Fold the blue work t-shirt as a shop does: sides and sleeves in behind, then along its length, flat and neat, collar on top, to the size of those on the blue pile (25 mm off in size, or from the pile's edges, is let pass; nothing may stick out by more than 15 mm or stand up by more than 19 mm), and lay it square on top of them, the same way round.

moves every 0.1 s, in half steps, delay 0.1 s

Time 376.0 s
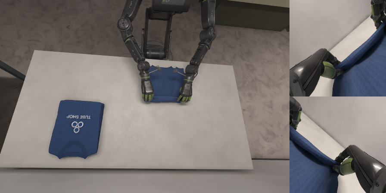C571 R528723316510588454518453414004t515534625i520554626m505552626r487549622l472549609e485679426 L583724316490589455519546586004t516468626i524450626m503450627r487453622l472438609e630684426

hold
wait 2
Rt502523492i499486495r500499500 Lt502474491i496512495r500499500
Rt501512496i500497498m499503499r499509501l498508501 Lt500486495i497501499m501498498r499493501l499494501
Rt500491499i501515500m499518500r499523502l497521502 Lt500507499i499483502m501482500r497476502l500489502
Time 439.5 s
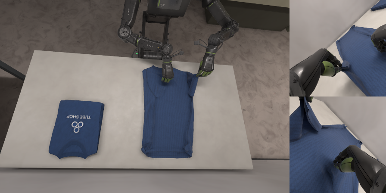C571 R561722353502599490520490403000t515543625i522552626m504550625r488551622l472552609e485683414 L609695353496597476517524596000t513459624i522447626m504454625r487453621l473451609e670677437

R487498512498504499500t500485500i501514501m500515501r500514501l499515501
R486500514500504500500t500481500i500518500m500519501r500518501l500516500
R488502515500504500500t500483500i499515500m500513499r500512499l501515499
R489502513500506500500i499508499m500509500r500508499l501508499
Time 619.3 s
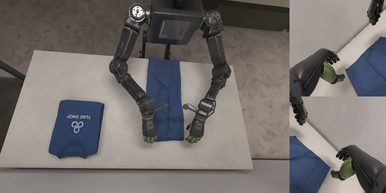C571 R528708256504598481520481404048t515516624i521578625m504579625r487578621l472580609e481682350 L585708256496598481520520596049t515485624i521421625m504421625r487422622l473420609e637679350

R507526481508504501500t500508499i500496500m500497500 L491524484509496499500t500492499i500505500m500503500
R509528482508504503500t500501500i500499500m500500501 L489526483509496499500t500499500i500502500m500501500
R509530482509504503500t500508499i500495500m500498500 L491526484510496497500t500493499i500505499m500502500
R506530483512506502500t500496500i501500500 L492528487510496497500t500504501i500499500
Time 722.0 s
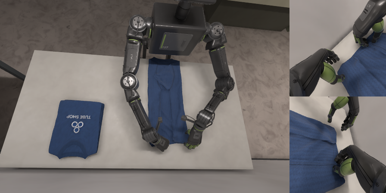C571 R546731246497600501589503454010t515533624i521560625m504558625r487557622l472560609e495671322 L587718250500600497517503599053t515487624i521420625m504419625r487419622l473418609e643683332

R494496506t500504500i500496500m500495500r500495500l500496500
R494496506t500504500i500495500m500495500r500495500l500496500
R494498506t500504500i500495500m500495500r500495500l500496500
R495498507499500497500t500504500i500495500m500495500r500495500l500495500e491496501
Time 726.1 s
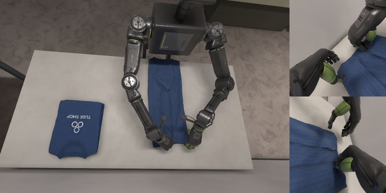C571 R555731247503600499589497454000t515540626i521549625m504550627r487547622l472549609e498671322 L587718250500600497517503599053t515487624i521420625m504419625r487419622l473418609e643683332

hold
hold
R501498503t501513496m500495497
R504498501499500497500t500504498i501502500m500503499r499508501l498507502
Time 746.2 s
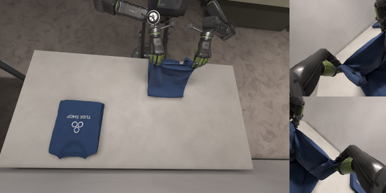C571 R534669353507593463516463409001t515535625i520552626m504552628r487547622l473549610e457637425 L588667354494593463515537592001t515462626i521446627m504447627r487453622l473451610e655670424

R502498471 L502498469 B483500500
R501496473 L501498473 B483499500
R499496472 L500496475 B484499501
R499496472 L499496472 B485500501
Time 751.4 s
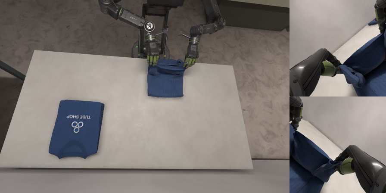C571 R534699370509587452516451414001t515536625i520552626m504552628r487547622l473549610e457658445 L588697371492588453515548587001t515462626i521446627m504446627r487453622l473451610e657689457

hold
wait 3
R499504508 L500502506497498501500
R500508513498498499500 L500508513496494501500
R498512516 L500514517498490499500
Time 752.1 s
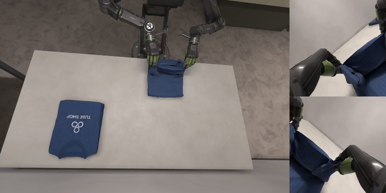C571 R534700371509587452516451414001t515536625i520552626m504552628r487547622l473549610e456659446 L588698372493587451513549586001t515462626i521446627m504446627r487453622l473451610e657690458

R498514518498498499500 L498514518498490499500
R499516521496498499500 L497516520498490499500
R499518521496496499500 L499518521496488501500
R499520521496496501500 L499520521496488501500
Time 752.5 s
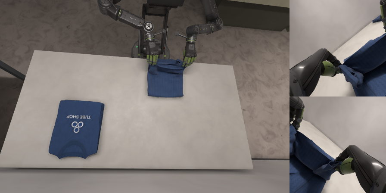C571 R534704375511586450518449416001t515536625i520552626m504552628r487547622l473549610e454662448 L588702375497586449505551586001t515462626i521446627m504446627r487453622l473451610e655694460

R501520522 L498520523496488499500
R501520522498498499500 L498520523498488499500
R499520521496496499500 L496520522498488499500
R499520521496496499500 L498520518496490499500
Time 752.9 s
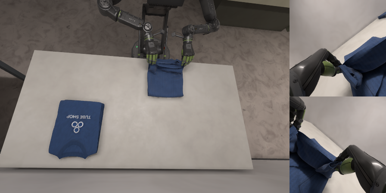C571 R534708379512585448520447418001t515536625i520552626m504552628r487547622l473549610e453666450 L588707380502585447497553585001t515462626i521446627m504446627r487453622l473451610e652699463

R500518519 L498520518498492499500
R501516515498498499500 L500516517498492499500
R502512513498498499500e497502503 L499512515498494499500
R501506509e500498500 L499506508498496499500
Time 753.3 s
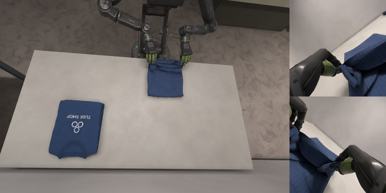C571 R534713383514584447521446419001t515536625i520552626m504552628r487547622l473549610e452669451 L587711383505584446493554584001t515462626i521446627m504446627r487453622l473451610e650703465

hold
hold
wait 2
L501496503499500502500
hold
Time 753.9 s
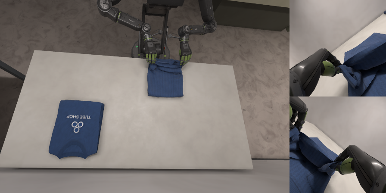C571 R534713383514584447521446419001t515536625i520552626m504552628r487547622l473549610e452669451 L587711383505584446492555583001t515462626i521446627m504446627r487453622l473451610e650703465

hold
R500498500
hold
hold
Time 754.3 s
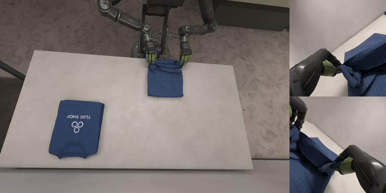C571 R534713382514584447521446419001t515536625i520552626m504552628r487547622l473549610e452669451 L587711383505584446492555583001t515462626i521446627m504446627r487453622l473451610e650703465

R501496503
R502496507 L501498504
R500498513498500499500 L500498513
R498500516496500499500 L500498519498500499500e507500505
R499498521 L501498522496500499500e509500505
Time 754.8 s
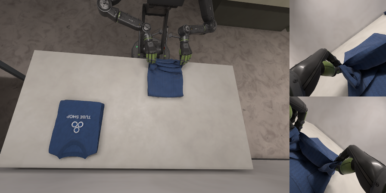C571 R534713384514584447520445419001t515536625i520552626m504552628r487547622l473549610e451670452 L587711385505584445492555583001t515462626i521446627m504446627r487453622l473451610e651703466

R502498524496500499500 L501498522496500499500
R500500523 L499500521496500501500
R499500521496500499500 L499502521
R500502519 L500504519496500499500
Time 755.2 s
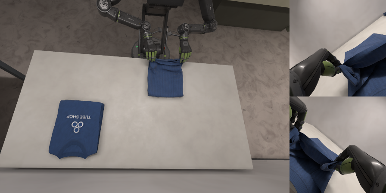C571 R534713388514582445520443420001t515536625i520552626m504552628r487547622l473549610e450671454 L587711389505582443492557582001t515462626i521446627m504446627r487453622l473451610e652704468

R500504517496500501500 L500504517
R499506515 L501504515496500499500
R500506511496500499500 L500506513
R501506509 L501506509497500501500
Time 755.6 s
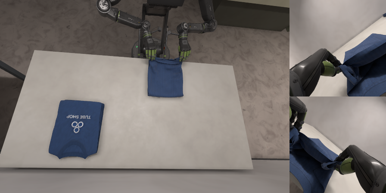C571 R534714391514581442520441422001t515536625i520552626m504552628r487547622l473549610e449674455 L587713392506580441493559580001t515462626i521446627m504446627r487453622l473451610e653706470

R502504507 L500504506
R501500504
hold
hold
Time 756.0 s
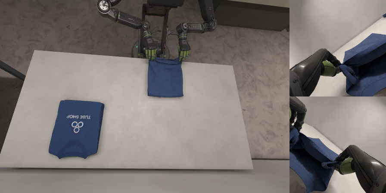C571 R534715392515580442520440422001t515536625i520552626m504552628r487547622l473549610e449674455 L587714393505580440492560580001t515462626i521446627m504446627r487453622l473451610e653706471

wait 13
L497496501498502499500
R500496500500498500500 L492492499498504499500
L489490496500504500500
R500496500498498499500 L487490495500506500500
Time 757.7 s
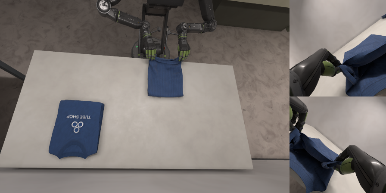C571 R534715392515580442520440423001t515536625i520552626m504552628r487547622l473549610e449674456 L586713392504580440494560580001t515462626i521446627m504446627r487453622l473451610e653706470

R502496501498496499500 L486492497500506500500
R500496500500496500500 L485494499500506500500
L485494499500508500500
R499498502500496500500 L485496499500508500500
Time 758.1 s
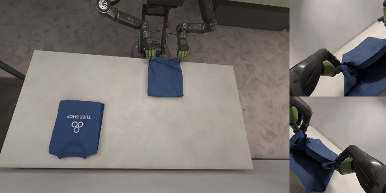C571 R534715392517580442522440423001t515536625i520552626m504552628r487547622l473549610e448674456 L582711391501580440499560580001t515462626i521446627m504446627r487453622l473451610e652705469

L483500500500508500500
R499500502500496500500 L480502502499510502500e498494493
R501502503 L482502502499510502500
R499502502500498500500 L487504502500508500500
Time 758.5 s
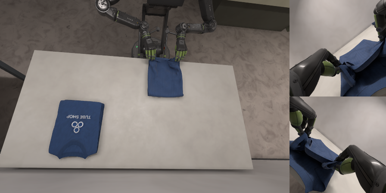C571 R534715392518580443524440424001t515536625i520552626m504552628r487547622l473549610e448673457 L578712391497580440504560580001t515462626i521446627m504446627r487453622l473451610e652704468

R501504503498498499500 L492510504500506500500
R501506503498500499500e503500497 L496512505498504499500
R502510505498502499500 L502516507
R502510507498504499500 L504520508497500501500
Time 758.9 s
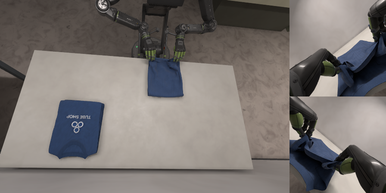C571 R534717392519579442524439424001t515536625i520552626m504552628r487547622l473549610e448674457 L577715392495580440507561579001t515462626i521446627m504446627r487453622l473451610e652705469

R500512506498504499500 L504520508
R500512506498504499500 L505518510498500499500
R502512507498506499500 L511516510498500499500
R502512507498508499500 L518514509
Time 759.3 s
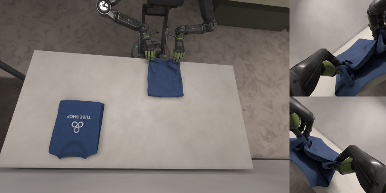C571 R534720393517578440521438424001t515536625i520552626m504552628r487547622l473549610e449677457 L578720393495579438506562578001t515462626i521446627m504446627r487453622l473451610e653707473

R502512507498508499500 L523512508497500501500
R502510507497506501500 L523510508
R502510507497506501500 L521506505498500499500
R500510506498504499500 L517506506498502499500
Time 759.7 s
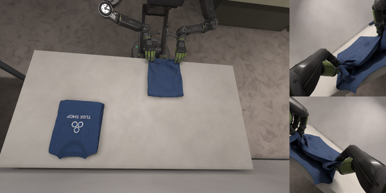C571 R534723394513578438517437424001t515536625i520552626m504552628r487547622l473549610e451681457 L583722394495578437506563578001t515462626i521446627m504446627r487453622l473451610e657706477

R501508504498504499500 L515506505
R501506504 L513504505e514490507
R501504504498502499500 L513502505498500499500e513490505
R501506504498502499500 L511502504497502501500
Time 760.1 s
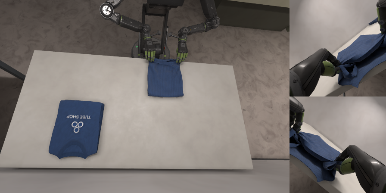C571 R534725395512577437515436425001t515536625i520552626m504552628r487547622l473549610e452683457 L586724395494577437507564577001t515462626i521446627m504446627r487453622l473451610e661704479

R500506506500502500500 L509504505
R501502504500502500500 L509500505498500499500
hold
R499498502
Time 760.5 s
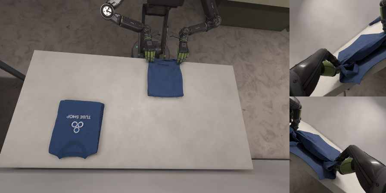C571 R534726395512577437514436425001t515536625i520552626m504552628r487547622l473549610e453684457 L588724396494577436507564576001t515462626i521446627m504446627r487453622l473451610e662704480

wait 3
L501500503500502500500
R501500503t502517493i500490496m500494495r500504501l499504500 Lt501481492i499510496m500505496r500496500l499496500
R501500504t501503498i501504500m500506498r499514501l498511501 L501500504t500497497i500496499m500493499r500490500l498489501
Rt500489499i500515499m500515498r499523502l499518500 Lt500512499i500491498m500486498r499481501l499483500
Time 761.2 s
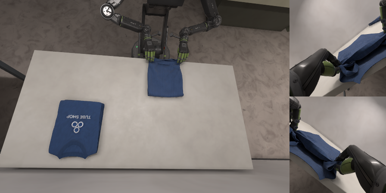C571 R534726395512577437514436425002t515537625i521553626m503553627r487550622l472551610e453684457 L588725396493577436508564576002t515462625i521446627m504445627r487451622l472449610e663704480

R499500504t500486500i500516500r500515499l500519500 L499500502500502500500t500515500i500485500m500486499r500480501l500482500
Rt500486500i500515499m501513499r502507498l501511499 L499500502t500516500i500485499m500489499r501488499l501489499
Rt500494500i500506499m500506499r501504499l501506499 L501498503500502500500t500507500i500492500m500495500r501494499l501493499
R500496500m500503500 L499496502t500502500
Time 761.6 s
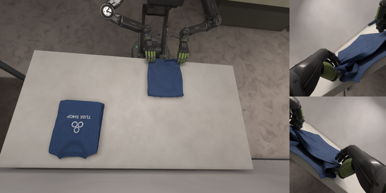C571 R534726396512577437514436425031t515523624i521570626m504569625r487568621l472571610e453684457 L588725396493577436509564576032t515477625i521430625m504430625r488431622l472430610e663703481

R501494498 L500494500t500499500
R501492498r500501500l500501500 L499492497500502500500i500501500
R501492498 L501492496
R500492500 L501492498
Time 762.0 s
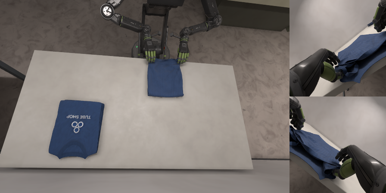C571 R534726395512577437514436425033t515523624i521571625m504571625r487571622l472572609e453684457 L588724396492577436510564576033t515477624i521429625m504429625r488429622l472427609e663703480

R499494502 L499494502500502500500
R500494506 L500494506
R498494516502500501500e496494499 L500494517502502501500
R499496527e496494501 L501494528
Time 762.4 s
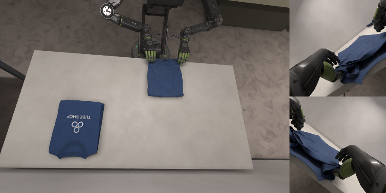C571 R534725396512577437514436424033t515523624i521571625m504571625r487571622l472573609e452683457 L588723396491577437510564576032t515477624i521430625m504429625r488429622l472427609e664702481

R499496532502500501500 L501494532503502499500
R498496531504500499500 L500496530503502499500
R498494523506500500500 L499494521504502499500
R499490510508500503500 L500490511509500499500
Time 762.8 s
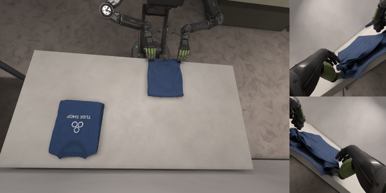C571 R534724402512579439514438423033t515523624i521571625m504571625r487571622l472573609e451683458 L588723402491578439512562578032t515477624i521430625m504429625r488429622l472427609e666701483

R499486502509500503500 L501486503511500498500
R501482498512500502500 L498482499511500498500
R501476498514500503500 L499476497513500498500
R499470497514500503500 L499470497513502498500
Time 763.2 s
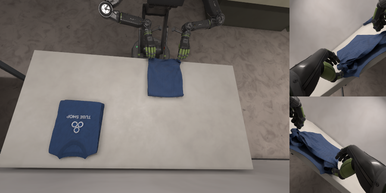C571 R534721402510583446515445418033t515523624i521571625m504571625r487571622l472573609e451679456 L588720403492584446513555583032t515477624i521430625m504429625r488429622l472427609e667699479

R498468499512500502500 L501466498513502498500
R501466498512500502500 L501466498511500498500e502474469
R499466496512500502500 L501466496511500500500e502474471
R499466496509500503500 L500466494511502500500
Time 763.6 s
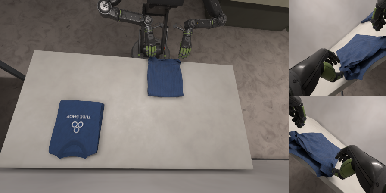C571 R534715402509589454516454413033t515523624i521571625m504571625r487571622l472573609e450673454 L588713402493588454514547587032t515477624i521430625m504429625r488429622l472427609e667693473

R498466495508500503500e500468489 L500466494509502499500
R498468493508500501500 L499466496509500499500
R498470493508500501500 L501470496509500499500
R498474495508500503500 L502474494507500498500
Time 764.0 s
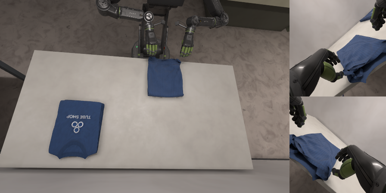C571 R534708401508592461516460410033t515523624i521571625m504571625r487571622l472573609e450667452 L588707401493592461515540590032t515477624i521430625m504429625r488429622l472427609e666689468

R499484497 L501484496
hold
R499498502
hold
Rt500493501i500507501m500507500r500507500l500507500 Lt500506500i500494500m500495500r500494500l500494500
R501500498502500501500t500481501i500519501m500519500r500516500l500519499 L498500499503500499500t500518500i500482500m500484500r500487501l500483500
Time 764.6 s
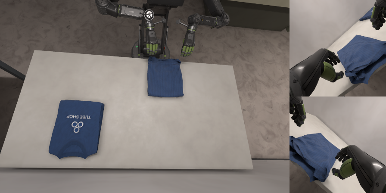C571 R533706400507593463517462409033t515522624i521571625m504571625r487571622l472573609e450665452 L588704400494593463515538591033t515477624i521430625m504429625r488429622l472427609e666688467

R501504496504500501500t500471500i500529500m500528500r500527500l499526495 L498504495504502499500t500529500i500471500m500475501r500478501l499477497
R505506493506498500500t501476499i500524499m500523501r500527500l500523493 L498506493504502499500t500528498i500472498m500478501r500477501l501480494
R505506493506498500500t500483497m500517499r500518499 L498506493506502500500t500518498i500483498m500480499r500481499l500486494
R503506492506498502500t500492498i500507498r500509499 L498508493507502498500r500487498l500492496
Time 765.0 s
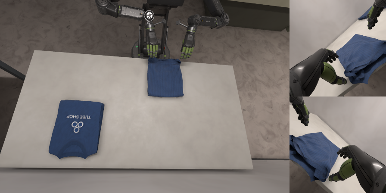C571 R534707398507594467518466408092t515493624i521602625m504600626r487602622l472602604e451665451 L588706399494594466517534592092t515507624i521398625m504403626r488404623l472402605e665688466

R503508492508498503500i500503499 L498508493507502498500t500503499r500492499
R503510491508498501500 L499510491509502499500t500501500
R503512491508498501500 L499512491509502499500
R503514492508498503500 L498512493509502499500
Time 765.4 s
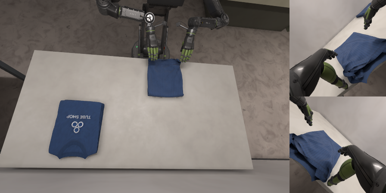C571 R535710396506596472520472406096t515487623i521606624m504606625r487607622l472604602e452665450 L588708397495596472518528594096t515512623i521394624m504394625r487393622l472396602e664688464

R502514494509498503500 L498514495509502499500
R503514497510498501500 L498516495510502497500
R501516496510498501500 L499516497510502497500
R501518498509498503500 L499516497509502499500
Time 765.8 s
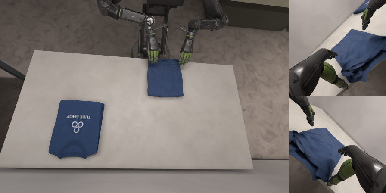C571 R535714395505598480522479405096t515487623i521606624m504606625r487607622l472604602e454665448 L587712396496598480520521596096t515512623i521394624m504394625r487393622l472396602e662688462

R501520498508498503500e506496494 L498518499509502499500
R500522500508498501500 L500518500510502497500
R500522500510500501500 L499520502510500497500
R501522503509500503500 L499520502509500499500
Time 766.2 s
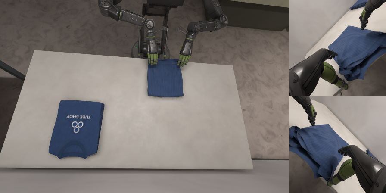C571 R535719395503599487523486404096t515487623i521606624m504606625r487607622l472604602e455665447 L587717395497599487522513597096t515512623i521394624m504394625r487393622l472396602e661688461

R499522502508500503500 L500520500509500499500
R499520502506500502500 L500518500507500498500
R499518502506500502500 L499516502505500498500
R501514503 L500514506504500499500
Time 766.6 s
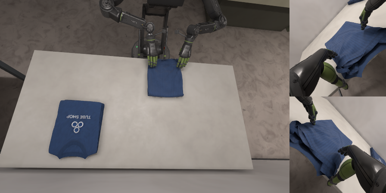C571 R535724395502600493523492403096t515487623i521606624m504606625r487607622l472604602e457666447 L587721395499600493522507597096t515512623i521394624m504394625r487393622l472396602e660689461

R501514504504500501500 L499512508
R499512508 L500510506503500499500
R499510508503500499500 L500508506503500499500
R499508508503500499500 L499508508
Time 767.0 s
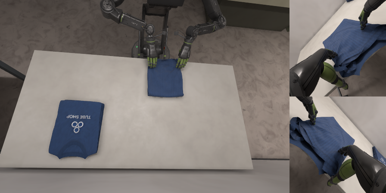C571 R535727396501600495523495403096t515487623i521606624m504606625r487607622l472604602e457668447 L587724396499600496522505597096t515512623i521394624m504394625r487393622l472396602e660690461

R500504506502500501500 L499506508502500501500
R501502504 L501502504
hold
hold
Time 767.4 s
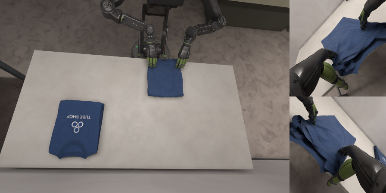C571 R535729397501600497523496403096t515487623i521606624m504606625r487607622l472604602e457668447 L587726397499600497522504597096t515512623i521394624m504393625r487393622l472396602e660691462

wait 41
R499498508 L499498508
R500496513 L500498513
R500496517 L500496517
R500498519 L500496519e506494502
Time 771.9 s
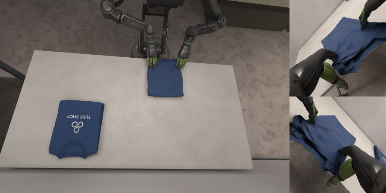C571 R535728398501600496523496403096t515487623i521606624m504606625r487607622l472604602e457668447 L587726399499600497522504597096t515512623i521394624m504393625r487393622l472396602e660691463

R499498521 L501498522
R499498521 L501498522
R500498523 L501498522
R500498523e496494501 L498498523
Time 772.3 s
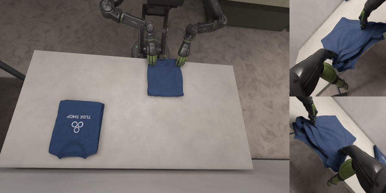C571 R535728402501600496523496403096t515487623i521606624m504606625r487607622l472604602e456669448 L587726403499600497522504598096t515512623i521394624m504393625r487393622l472396602e662690464

R498498523e497496501 L498498523
R499498521 L499498521
R500500519 L500498519
R500500517 L500498519
